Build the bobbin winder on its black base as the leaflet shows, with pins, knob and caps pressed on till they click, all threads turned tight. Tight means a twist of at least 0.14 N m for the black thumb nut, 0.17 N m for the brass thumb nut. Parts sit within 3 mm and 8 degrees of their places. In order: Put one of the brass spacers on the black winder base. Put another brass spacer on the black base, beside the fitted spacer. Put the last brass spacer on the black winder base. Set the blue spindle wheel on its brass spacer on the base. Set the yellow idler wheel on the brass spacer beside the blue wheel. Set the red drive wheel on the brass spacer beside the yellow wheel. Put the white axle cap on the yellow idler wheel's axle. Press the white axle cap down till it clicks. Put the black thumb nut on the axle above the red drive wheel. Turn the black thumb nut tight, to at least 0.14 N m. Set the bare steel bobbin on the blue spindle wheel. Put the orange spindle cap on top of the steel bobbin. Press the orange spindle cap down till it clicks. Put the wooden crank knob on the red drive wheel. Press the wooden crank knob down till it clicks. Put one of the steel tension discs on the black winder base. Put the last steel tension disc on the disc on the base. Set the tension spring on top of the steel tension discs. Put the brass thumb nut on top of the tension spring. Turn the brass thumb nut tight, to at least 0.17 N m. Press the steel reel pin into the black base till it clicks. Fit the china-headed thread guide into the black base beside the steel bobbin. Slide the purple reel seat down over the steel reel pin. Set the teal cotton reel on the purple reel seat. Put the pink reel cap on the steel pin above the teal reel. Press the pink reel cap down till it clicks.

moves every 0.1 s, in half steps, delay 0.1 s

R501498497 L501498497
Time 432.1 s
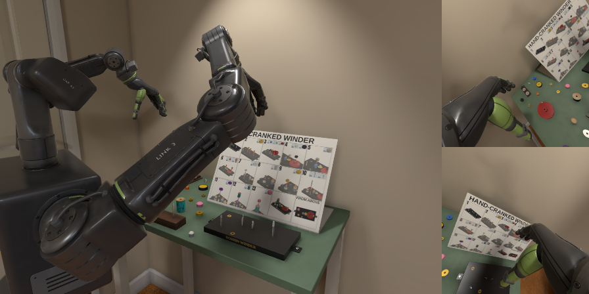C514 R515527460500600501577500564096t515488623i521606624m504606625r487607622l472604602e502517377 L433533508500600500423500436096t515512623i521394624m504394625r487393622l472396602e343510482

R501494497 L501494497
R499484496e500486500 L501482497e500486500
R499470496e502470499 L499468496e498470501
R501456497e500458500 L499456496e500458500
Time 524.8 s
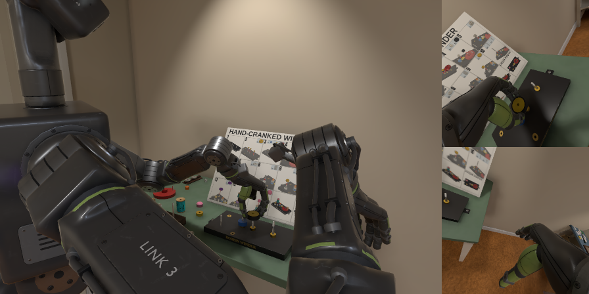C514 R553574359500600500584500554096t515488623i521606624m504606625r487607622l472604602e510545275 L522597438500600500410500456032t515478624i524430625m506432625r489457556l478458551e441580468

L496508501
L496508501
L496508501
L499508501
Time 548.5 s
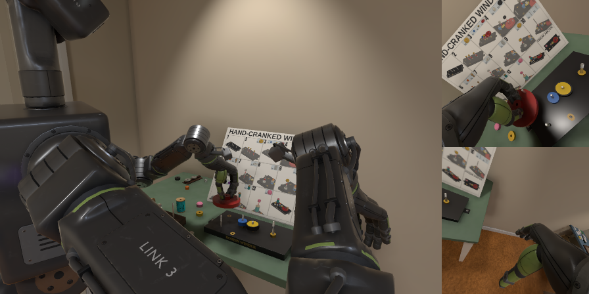C514 R553574359500600500584500554096t515488623i521606624m504606625r487607622l472604602e510546275 L505592456499600500427499431015t515468624i524438625m505438625r490457556l478458551e429580478

L578490428499522499500
L578492428499524499500t501481494m500509496e567468467
L578492428499524499500e565446483
L575490434499522499500e562442480
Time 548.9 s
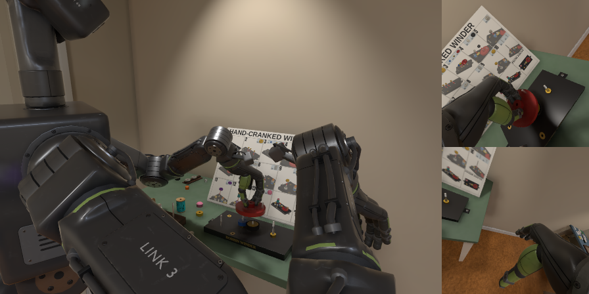C514 R553574359500600500584500554096t515488623i521606624m504606625r487607622l472604602e510546275 L523590440499600500417499445015t515468624i524438625m505438625r490457556l478458551e444576469

L563490444499518499500e551460470
L546492456499514499500e537478470
L524496476
hold
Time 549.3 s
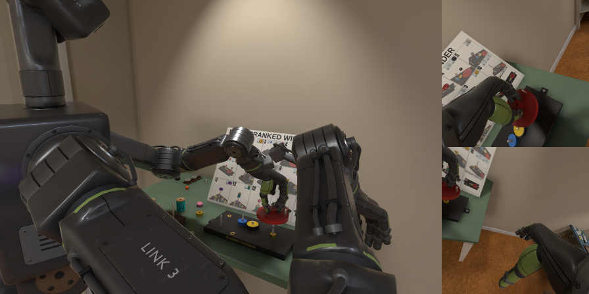C514 R553574359500600500584500554096t515488623i521606624m504606625r487607622l472604602e510546276 L536589429499600500410499456015t514468624i524438625m505438625r490457556l478458551e455567463

hold
hold
hold
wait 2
L496496501
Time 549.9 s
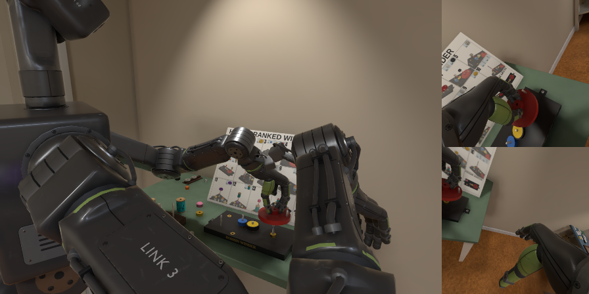C514 R553574359500600500584500554096t515488623i521606624m504606625r487607622l472604602e510546276 L536589429500600500410499456015t514468624i524438625m505438625r490457556l478458551e456567463

hold
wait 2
Lt503481493
hold
hold
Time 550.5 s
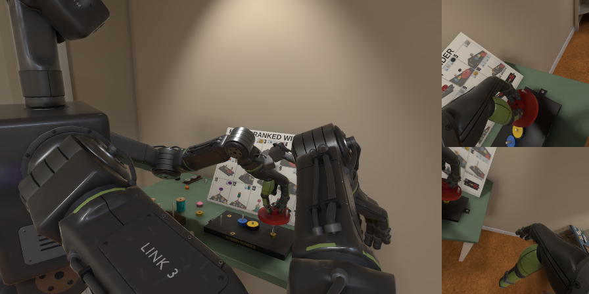C514 R553574359500600500584500554096t515488623i521606624m504606625r487607622l472604602e510546276 L536589429500600499410499456015t514468624i524438625m505438625r490457556l478458551e456567463

L497498500
L497502500
L497506500
L497508500
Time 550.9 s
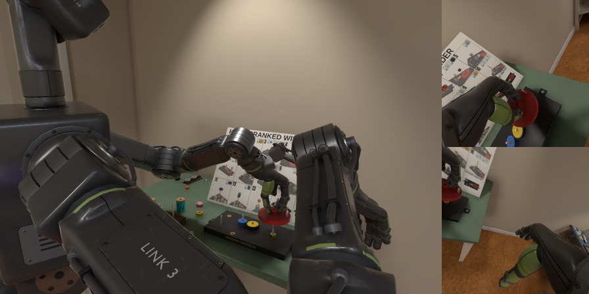C514 R553574359500600500584500554096t515488623i521606624m504606625r487607622l472604602e510546276 L536590429500600499410499456015t515468624i524438626m505438625r490457556l478458551e456567463

L497508500
L497508500
L497506500
L497504500
